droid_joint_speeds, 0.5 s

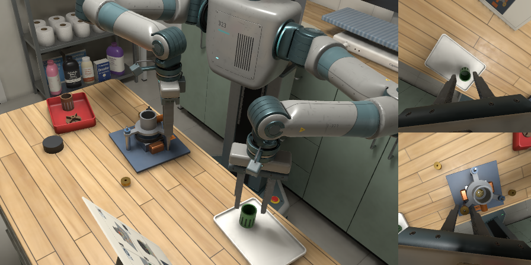R joints 104 10 -91 98 -76 89 -49, 532 58 100, 0 0 -100, -67 -74 0, 35. L joints 101 58 -93 98 97 -96 68, 602 393 76, -1 0 -100, 46 -89 0, 52. Torso joints 618. Camera 1188 658 777, -63 -47 -62, -63 78 5

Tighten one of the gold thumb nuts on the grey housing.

[-0.10, 0.00, 0.13, 0.00, -0.08, 0.12, -1.62, 0.99, 0.00, 0.00, 0.00, 0.00, 0.00, 0.00, 0.00, 0.60, 0.000]
